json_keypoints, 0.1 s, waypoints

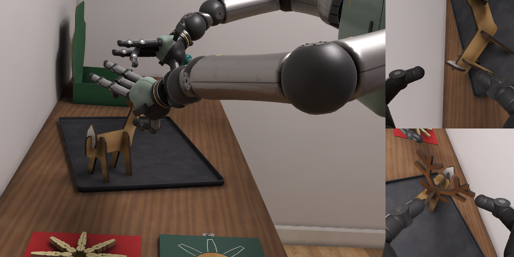R 579 -237 240, 51 74 -44, 81 -25 52, 60, tips 0 -40 137, 23 97 134, 0 38 139, -23 101 131. L 622 -44 201, 50 -74 -44, -63 4 -78, 60, tips 0 39 137, 23 -102 130, 0 -38 139, -23 -100 132. Base. Camera 590 1173 554, -9 -95 -30, -99 7 8
{"right": {"points": [517.2, -325.1, 293.2, 545.9, -226.7, 219.0, 611.2, -246.7, 261.1], "thumb": [0.0, -39.6, 136.9], "index": [23.0, 97.4, 133.8], "middle": [0.0, 38.3, 138.8], "ring": [-23.0, 100.9, 130.8]}, "left": {"points": [561.5, 45.0, 254.3, 597.0, -42.3, 169.9, 647.2, -45.3, 232.0], "thumb": [0.0, 39.4, 136.5], "index": [23.0, -102.3, 129.5], "middle": [0.0, -38.2, 138.6], "ring": [-23.0, -99.9, 131.6]}, "base": [0.0, 0.0, 0.000]}

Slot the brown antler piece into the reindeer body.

{"right": {"points": [533.9, -326.8, 342.6, 552.1, -240.1, 252.3, 617.9, -243.7, 297.4], "thumb": [0.0, -39.1, 137.2], "index": [23.0, 102.7, 128.7], "middle": [0.0, 38.4, 139.2], "ring": [-23.0, 103.2, 128.6]}, "left": {"points": [588.0, 67.7, 295.9, 617.3, -7.1, 198.2, 664.6, -26.2, 259.8], "thumb": [0.0, 39.7, 136.5], "index": [23.0, -101.5, 129.5], "middle": [0.0, -38.1, 138.4], "ring": [-23.0, -102.9, 128.8]}, "base": [-0.1, 0.0, 0.000]}
